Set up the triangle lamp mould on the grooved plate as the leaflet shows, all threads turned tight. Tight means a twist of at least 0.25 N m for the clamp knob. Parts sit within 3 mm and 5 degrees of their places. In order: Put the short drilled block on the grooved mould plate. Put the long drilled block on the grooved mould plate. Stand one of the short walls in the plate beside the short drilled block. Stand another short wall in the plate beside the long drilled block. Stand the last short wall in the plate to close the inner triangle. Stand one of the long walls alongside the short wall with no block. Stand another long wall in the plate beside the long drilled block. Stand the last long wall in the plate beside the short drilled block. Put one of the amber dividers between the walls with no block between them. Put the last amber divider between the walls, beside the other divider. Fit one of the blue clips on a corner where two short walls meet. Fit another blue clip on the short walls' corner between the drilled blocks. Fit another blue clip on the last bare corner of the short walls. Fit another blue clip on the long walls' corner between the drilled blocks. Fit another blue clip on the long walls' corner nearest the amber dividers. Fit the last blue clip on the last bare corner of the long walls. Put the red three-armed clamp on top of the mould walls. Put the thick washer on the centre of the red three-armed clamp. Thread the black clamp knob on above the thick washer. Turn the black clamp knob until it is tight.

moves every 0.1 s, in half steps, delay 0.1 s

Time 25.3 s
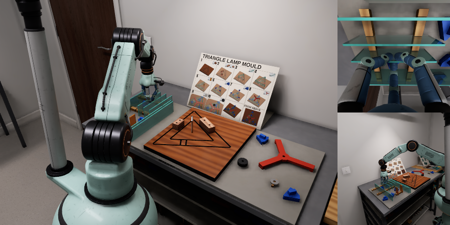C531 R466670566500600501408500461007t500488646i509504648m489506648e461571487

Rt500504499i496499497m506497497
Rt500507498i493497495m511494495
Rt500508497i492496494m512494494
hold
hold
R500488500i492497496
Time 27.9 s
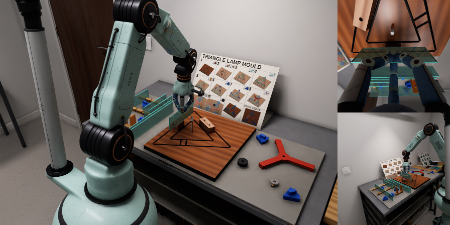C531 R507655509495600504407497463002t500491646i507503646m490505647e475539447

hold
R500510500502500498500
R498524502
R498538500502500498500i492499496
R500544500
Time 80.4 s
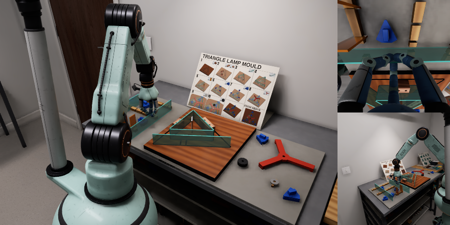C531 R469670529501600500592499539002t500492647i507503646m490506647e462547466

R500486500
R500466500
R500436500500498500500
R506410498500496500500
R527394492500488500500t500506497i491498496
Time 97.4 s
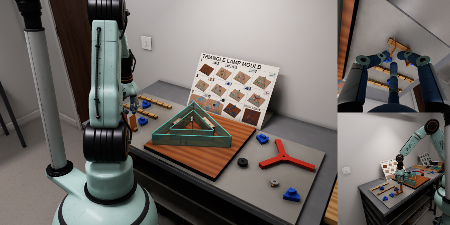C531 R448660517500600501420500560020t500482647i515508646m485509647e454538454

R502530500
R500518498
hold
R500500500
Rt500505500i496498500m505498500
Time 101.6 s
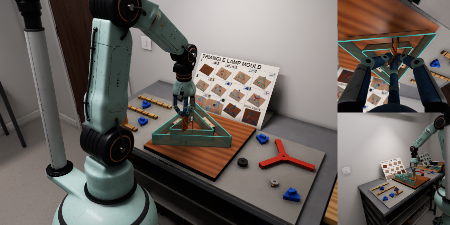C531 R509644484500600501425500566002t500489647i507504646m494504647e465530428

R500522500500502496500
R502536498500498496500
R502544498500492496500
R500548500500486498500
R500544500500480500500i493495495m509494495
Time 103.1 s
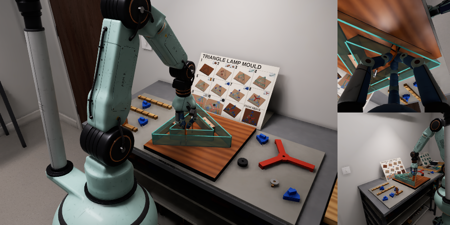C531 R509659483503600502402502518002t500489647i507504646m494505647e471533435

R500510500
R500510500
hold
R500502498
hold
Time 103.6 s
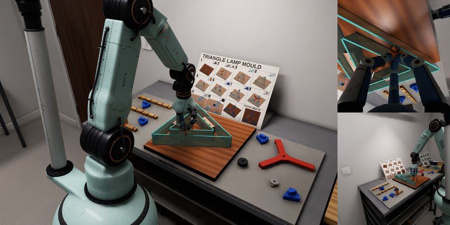C531 R509661483503600502401502514002t500489647i507504646m494505647e471533436

R500500500
hold
R500502500500498500500
R500502500502496500500
R500502500502494498500
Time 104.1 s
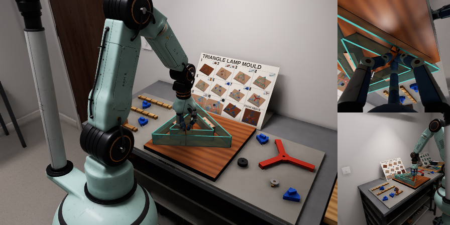C531 R509661483503600503401502513002t500489647i507504646m494505647e472533436

R498502500502494498500
R498506500502494500500
R500508500502496500500t500506497i494496497m506495496
Rt500502499i498499499m502498499
Rt500499500i501500500m499501500
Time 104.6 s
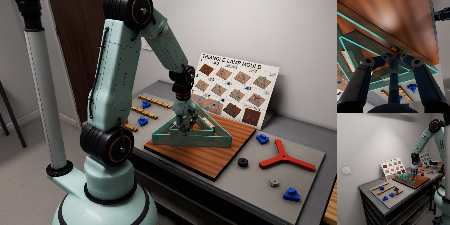C531 R509662483503600505400503508002t500489647i507505646m494505647e472533436

Rt500497500i503501500m497502500
Rt500495500i505502500m496502500
Rt500492499i509504500m491504500
Rt500495499i507504500
Rt500498500
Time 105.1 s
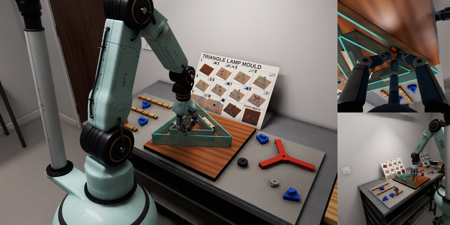C531 R509662483503600505400503508016t500482647i513508646m488508647e472533436

Rt500501500i502501500
Rm499500500
hold
hold
R500494500
R500486500
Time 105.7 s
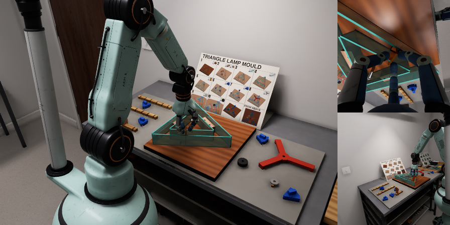C531 R509662483503600505400503508021t500482647i516509646m484509647e471533436

R500478500
R496472502t500501500m501499500
R481472511500512500500i499500500
R462476523500526502500
R437486539500542504500
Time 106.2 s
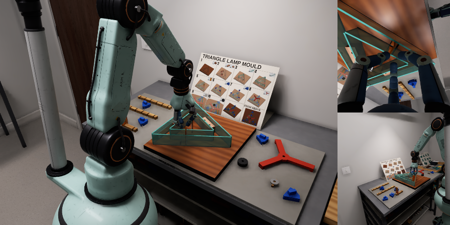C531 R505655485503600505402502518020t500483647i516509646m485508647e467531432

R413496553500556504500
R401502562500564504500m500501500
R397502564500568504500
R394500566500570504500
R392500566502570506500
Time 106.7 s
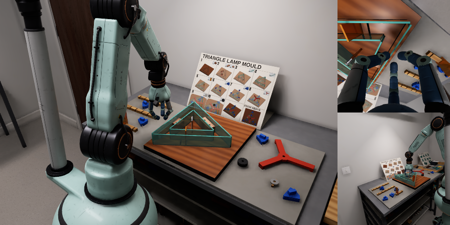C531 R479655501503600502428501569019t500483647i515509646m485509647e462532438

R392502568502570506500
R392502566500570504500
R392502566500570504500
R394500566502570504500
R405502559502562504500
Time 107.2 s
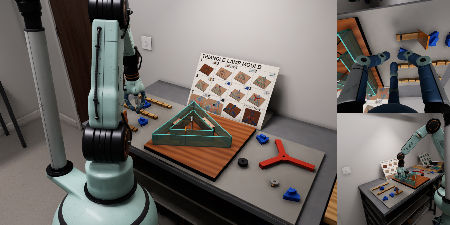C531 R450655519502600501485499599019t500483647i515509646m485509647e454537451

R422504548500552504500
R449512532500534502500
R475520516502516502500
R492514505
hold
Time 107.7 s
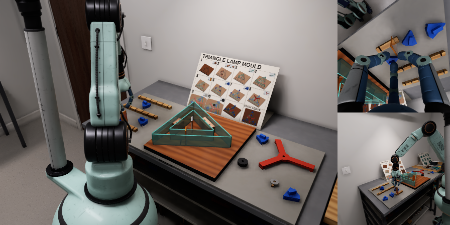C531 R438658526501600501512499599019t500483647i515509646m485509647e450541458

hold
R502514500500502500500
R502528500
R502534500
R502530500500500502500
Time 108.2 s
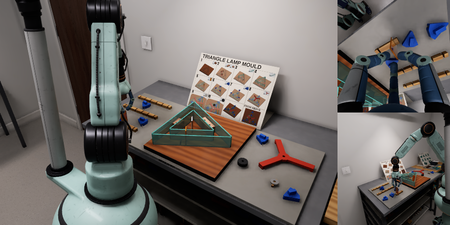C531 R438662526501600501513499599019t500483647i515509646m485509647e450542461

R502518500
hold
hold
Rt500505500i497498500m504497500
hold
Rt500505500i497498500m505497500
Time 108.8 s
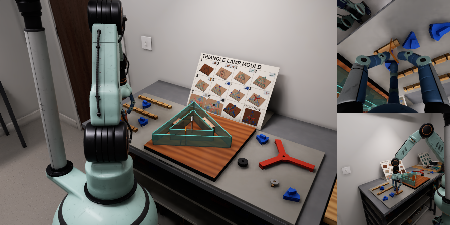C531 R438665526500600501513499599016t500485647i514509646m486508647e450543462

Rt500505500i496498500m505497500
Rt500505500i496498500m505497500
Rt500505500i496497500m505497499
Rt500501500i501500500m506497499
Rt500503498i496497497m505498497
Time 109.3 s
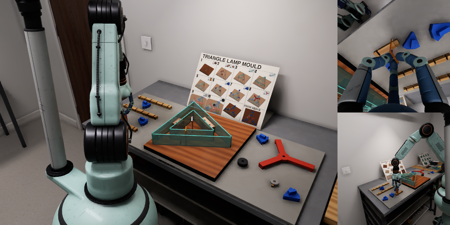C531 R438664526500600501513499599005t500491647i511507647m492504647e450543462

Rt500506496i491494494m508496495
Ri491495495m508496494
hold
hold
R500486500
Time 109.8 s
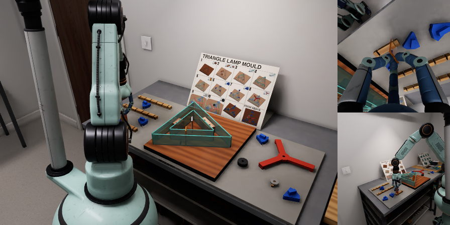C531 R438665526500600501513499599002t500492646i511506646m494503646e450543462

R500470500
R504442496
R515420491500502500500
R540412475m507496496
R568420457498502500500
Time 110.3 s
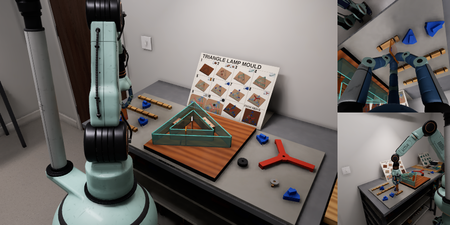C531 R441651525500600501514499599002t500492646i511506646m494503646e452537451

R589448443498502500500
R602476436498504500500
R608494432498504498500
R610500431
R608500430500504498500
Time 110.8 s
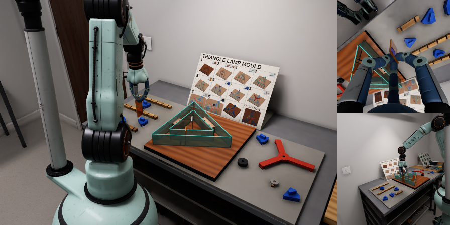C531 R466641509500600501516499599002t500492646i511506646m494503646e459530434

R608500430
R610502429498504498500
R608502432
R597502440498504498500
R583504446
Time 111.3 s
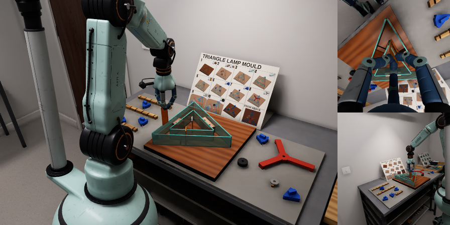C531 R495641490500600501519499598002t500492646i511506646m494503646e461529426

R555512464
R528518482
R510514495
hold
hold
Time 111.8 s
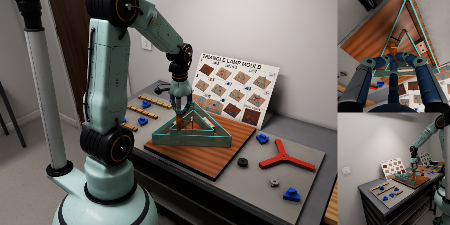C531 R505643484500600500520500598002t500492646i511506646m494503646e463529427

hold
R500512500500500502500
R502524500
R502536500500494504500
R502544500500488504500
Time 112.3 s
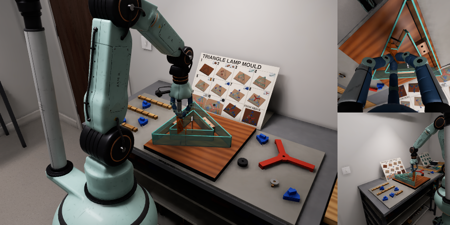C531 R505648484499600500518500598002t500492646i511506646m494503646e466530430

R502548500500484502500
R500544500502480500500
R498528502500474500500
R500512502500470498500
R500504502500468498500
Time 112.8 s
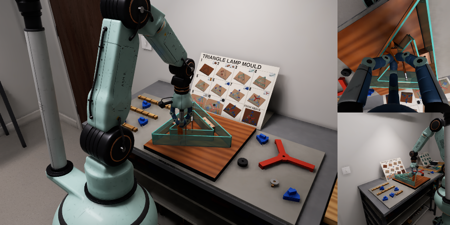C531 R506657484498600500497500600002t500492646i511506646m494503646e470533436

R498504502500466500500
R498504502500468500500
R500504502500472500500
R500504500500476500500
R500504500500480500500
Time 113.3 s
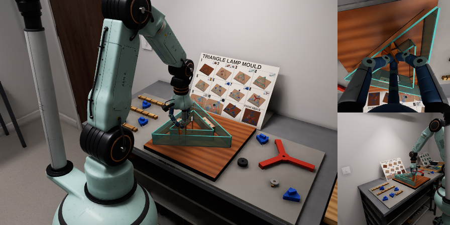C531 R505658485498600499470500595002t500492646i511506646m494503646e470533436

R500504500500482500500
R500508500500486500500
R500510500
R500510500500498500500
R500506500
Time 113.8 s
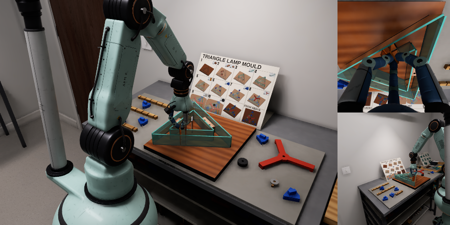C531 R505660485498600499460500592002t500492646i511506646m494503646e471534438

hold
hold
R500500500500498500500
R498502500500496500500
R498504500500494500500
R498504500500494500500
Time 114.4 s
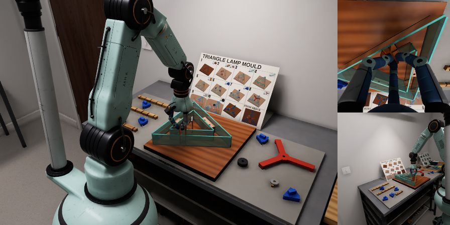C531 R505661485498600499458500591002t500492646i511506646m494503646e472534438

R500504500500494500500
R500506500t500504498i494496497m506497497
R500504500500498500500t500501499i498499499m502499499
Rt500499500i501501500m499501500
Rt500497500i503502500m497502500
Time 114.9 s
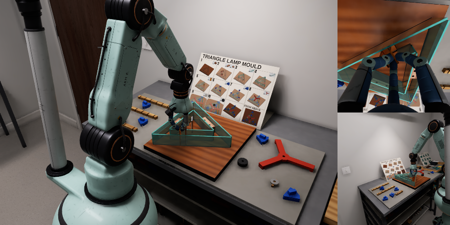C531 R505662485498600499455500589004t500491646i511506646m493503646e472534439

Rt500496500i504502500m496502500
Rm497502500
Rt500497500i501500500m496503500
Rt500497500i499499500
hold
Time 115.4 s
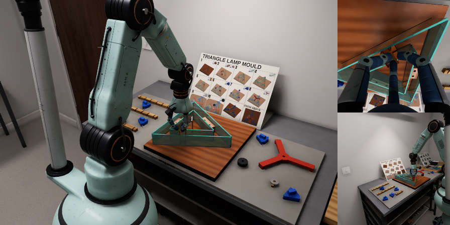C531 R505662485498600499455500589013t500487646i515508646m489506646e472534439

hold
hold
R500494500
R500486500
R500474500
R496466504t500494500i505503500m495503500
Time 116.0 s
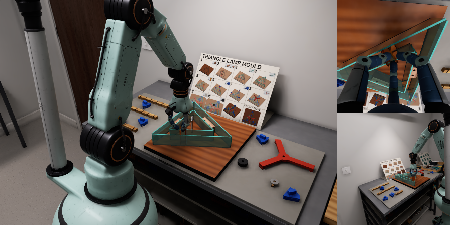C531 R505660485498600499455500589014t500485646i513507646m487507646e471533437

R478470522500506500500
R456480543500516500500
R434492567500524500500
R419498582500530500500
R410500591500532498500
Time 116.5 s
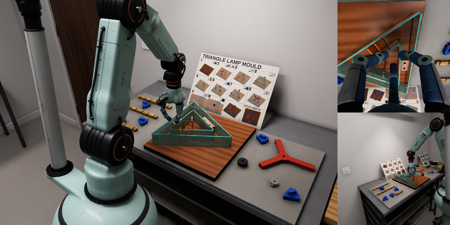C531 R494654495499600499467501594026t500479646i518510646m482510646e466533439

R406500595502534500500
R404502595502534500500
R406504595502534500500
R410514591502532500500
R417530584504530500500
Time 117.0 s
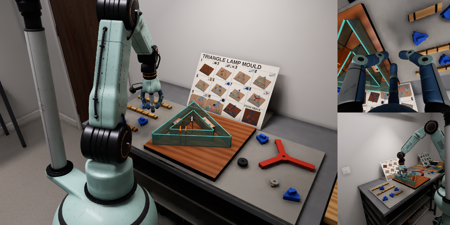C531 R469655520501600499498501600026t500479646i518510646m482510646e460539455

R437556563504522500500
R459574541502514500500
R480564520502508502500
R494544505
R500522500
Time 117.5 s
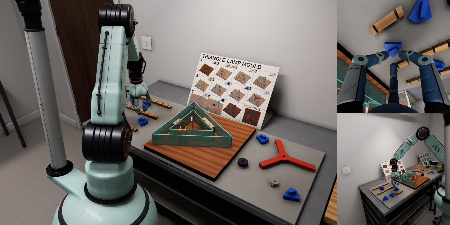C531 R456669533501600500514500599026t500479646i518510646m482510646e457549468

hold
hold
hold
R502514500
R502528500
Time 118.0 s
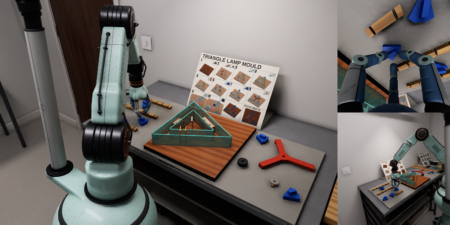C531 R456672533500600501513499599026t500479646i518510646m482510646e457549469

R502534500
R500530500500500498500
R500518498
hold
hold
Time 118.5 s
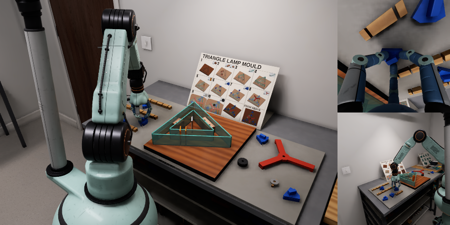C531 R457678532501600501513499599026t500479646i518510646m482510646e457552472

Rt500504500i496498500m503498500
R500500502
Rm503498500
Rt500504500i496498500m504498500
Ri496498500
Rt500504500i496498500m504498500
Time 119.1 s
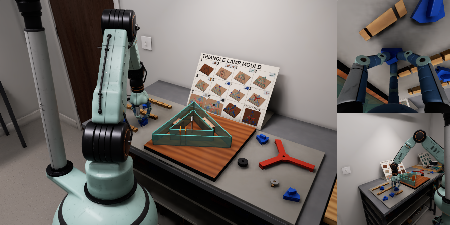C531 R457678533501600501513499599016t500484646i514508646m486508646e457552472

Rt500499500i500499500m504498500
Rt500502499i496498498m503498498
Rt500504498i494496497m505497497
Rt500504498i495498497m503498497
Ri496498498
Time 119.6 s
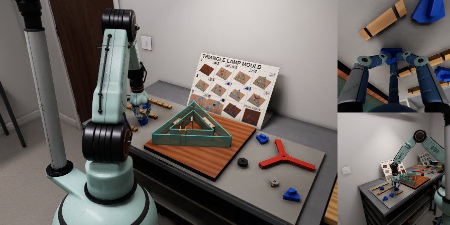C531 R457678533501600501513499599013t500485646i512507646m488507646e457552472

Rt500503499
hold
R500498500m504498498
R500488500
R500474500
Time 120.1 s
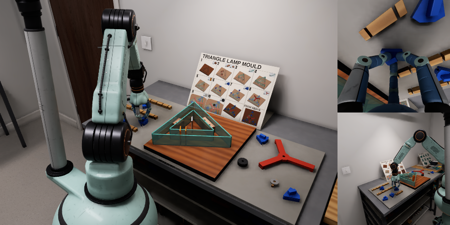C531 R457677533501600501513499599013t500485646i512507646m487507646e457552472

R502452496500498500500m504497498
R507432491500494500500t500503498i496497498
R524418474500480500500
R542418455498466500500t500504498m505497498
R559440437498454500500i495497498
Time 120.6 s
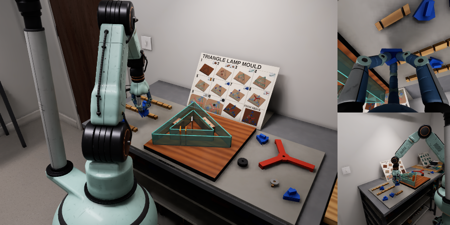C531 R461659527501600501499499600013t500485646i512507646m488507646e459542459

R572466424498444500500i495497497
R579486416498438500500
R579496414498436500500
R579500412498436500500
R577502416498436500500
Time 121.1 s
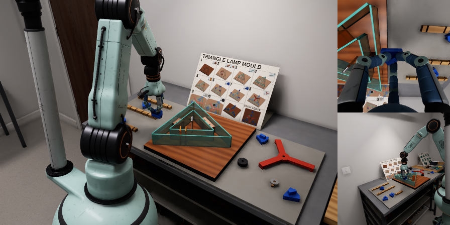C531 R482654505500600501446499584012t500486646i512506646m488507646e464534442

R568502425498444498500
R557504438500454498500
R535510463500472498500
R518516481498486498500
R506514495
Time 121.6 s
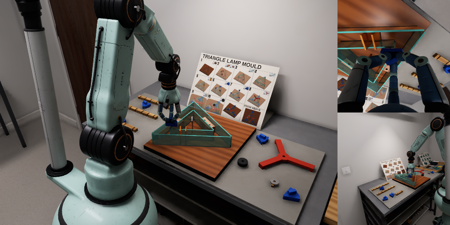C531 R495656492500600501420499560012t500486646i512506646m488507646e466532436

hold
hold
hold
R498504498500502496500i497498499m504497498
R498510498500502494500t500503499i498499499m503497498
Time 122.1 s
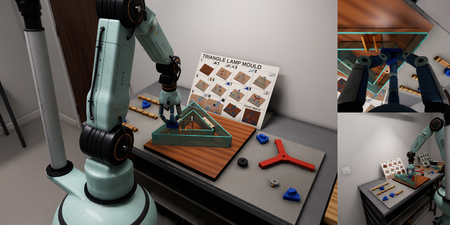C531 R495657491502600501420501560012t500486646i512506646m488507646e466532437

R498516500500500494500t500502499
R498520500500500496500i499499499m502498499
R498520500
R500518498i499499500m502499499
hold
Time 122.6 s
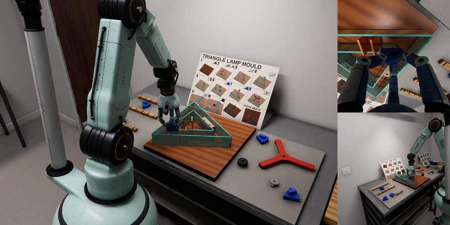C531 R494662491504600501420503560013t500485646i512507646m487507646e467533440

R500502500
Rt500502500
hold
Rt500501500i499500500m501499500
Ri499500500
Rt500499499i501501500m499501500
Rt500497500i503501500m497502500
Rt500496500i504502500
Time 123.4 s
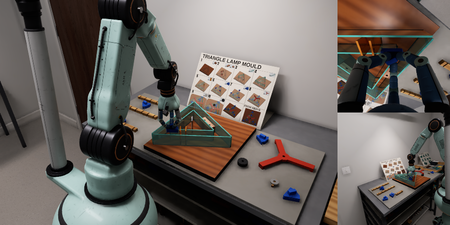C531 R494662491504600501420503560015t500484646i513507647m487508646e467534440

Rt500497500
Ri503502500m498501500
hold
hold
hold
R500488500
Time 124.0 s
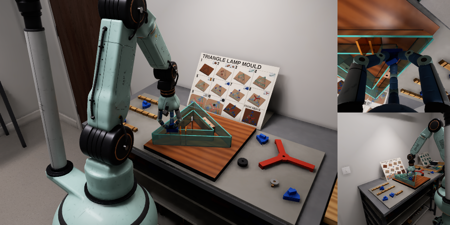C531 R494663491504600501420503560023t500481646i517510646m483510646e467534440

R500472504i501500500
R493464515500496500500t500499500i501501500m499500500
R485466533500492500500m499501500
R473480566500484502500t500498500
R460494593498476502500
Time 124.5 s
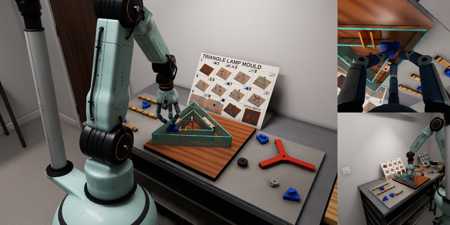C531 R492655496505600502418503557025t500480646i518510646m483510646e465533439

R453500611498470502500
R448500618500468502500
R448502620500468502500
R448502620500470502500
R448502620502470502500
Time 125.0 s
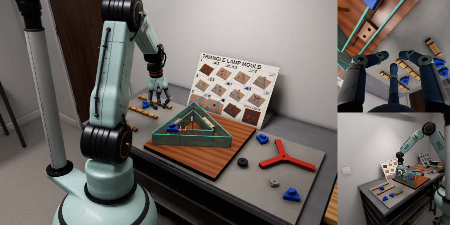C531 R479655527503600500405503532026t500479646i518510646m482510646e464543459

R448500620502468502500
R448500620502468502500
R448504620502468504500
R450514616502470504500
R453528609502472502500
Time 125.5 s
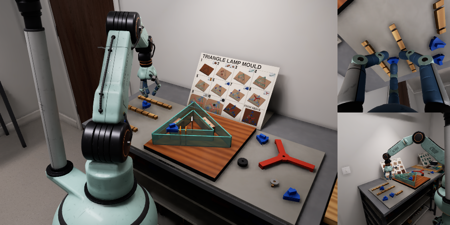C531 R464655559501600500400501503026t500479646i518510646m482510646e459562481

R465554581502478500500
R478572552502486500500
R492564525
R499542508502498500500
R502520502
